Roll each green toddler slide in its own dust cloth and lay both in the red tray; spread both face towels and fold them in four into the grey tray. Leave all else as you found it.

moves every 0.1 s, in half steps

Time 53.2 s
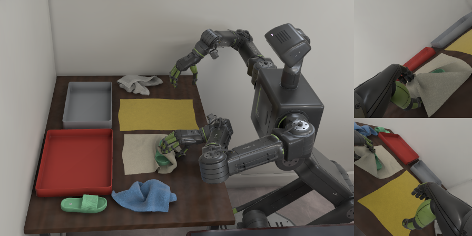C534 R522745680500600500405500468070t515505624i521589626m504589625r487589621l473592608e589721745 L509773599447585494584553509053t515487624i521419625m504419625r487418622l473418611e543734529

Lt500496500i500505500m500505500r500505500l499492498
Li500505500m500505500r500505500
Lt500496500i500505500m500505500r500506500
Li500505500m500505500r500506500
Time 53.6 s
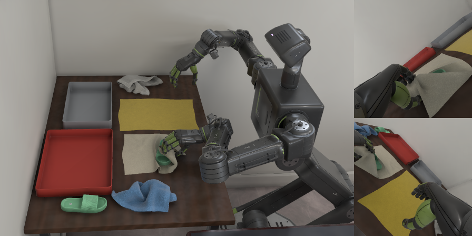C534 R522745680500600500405500468070t515505624i521589626m504589625r487589621l473592608e589721745 L509773599447585494584553509043t515482624i521422626m504426625r487425622l472410609e543734529

Lt500497500i500506500m500505500r500506500
Lt500497500m500505500r500506500
Lt500497500i500506500m500505500r500506500
Lt500497500i500507499m500500499r500506500
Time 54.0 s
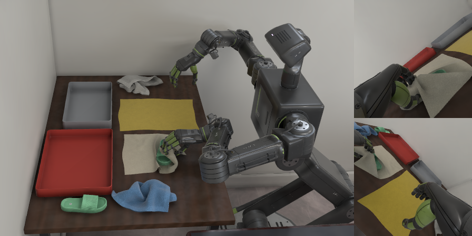C534 R522745680500600500405500468070t515505624i521589626m504589625r487589621l473592608e589721745 L509773599447584494584554509037t515479624i521425626m504429626r487432622l472410609e543734529

Lt500497500i500507499r500506500
Lt500497500i500503499r500506500
Lt499500500i500502499m500499500r500506499
Lt500498499i500504499m500501500r500496499
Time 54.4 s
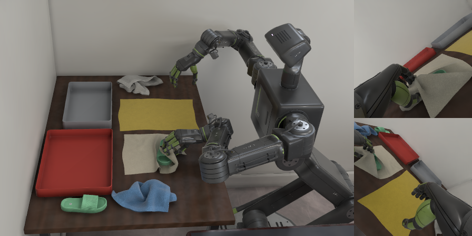C534 R522745680500600500405500468070t515505624i521589626m504589625r487589621l473592608e589721745 L509773599447584494584554509033t515476624i521425625m504429625r487440622l472410609e543734529

Lt500494499i500507499m500502500
Lr500494500
hold
hold
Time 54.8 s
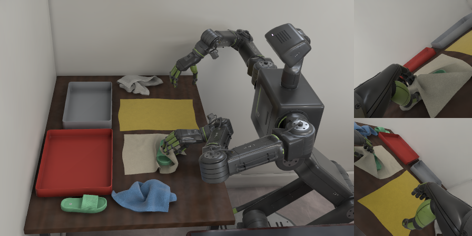C534 R522745680500600500405500468070t515505624i521589626m504589625r487589621l473592608e589721745 L510773599447584494584554509030t515473624i521426625m504430625r487434621l472410609e543734529

Lm500501500
Lt501496499i500507499
Lr500501500
Lm500501500
L499502498501500497500t500498500i500506500r500499500l500503501
L498502496501502493500t500504500i500503500m500498500r500494500l500509501
